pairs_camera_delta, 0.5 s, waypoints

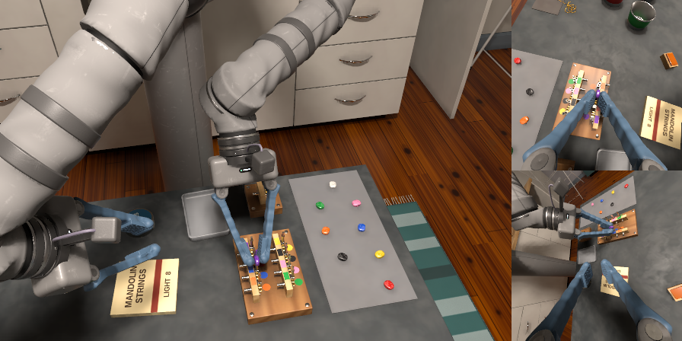R -149 91 659, 47 8 88, 31 92 -25, 19. L -1 132 784, 13 98 15, -97 16 -18, 6. Camera 694, -1 -73 -69

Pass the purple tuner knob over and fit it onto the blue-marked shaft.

R: position x=+0 y=+0 z=+0 | L: position x=+0 y=-4 z=-3 rotation rx=+0.2 ry=+0.0 rz=+0.0 grip=+15
